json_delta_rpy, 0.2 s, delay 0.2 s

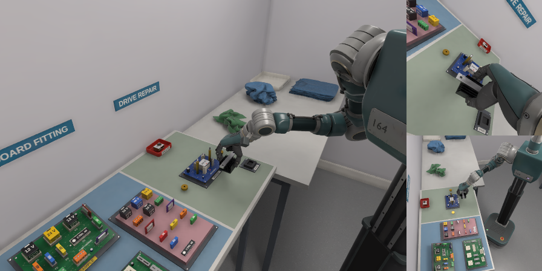R 263 -401 95, -1 -1 -100, 71 -71 0, 42, tips 15 18 124, 24 75 125, 7 75 125, -10 42 56, -22 41 51. Base. Camera 542 304 681, -21 -82 -53, -97 24 1

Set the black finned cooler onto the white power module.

{"arm": {"position": {"x": 23.6, "y": -24.5, "z": 0.0}, "rotation": {"roll": -0.2, "pitch": 0.5, "yaw": -0.3}, "grip": 0.29}}
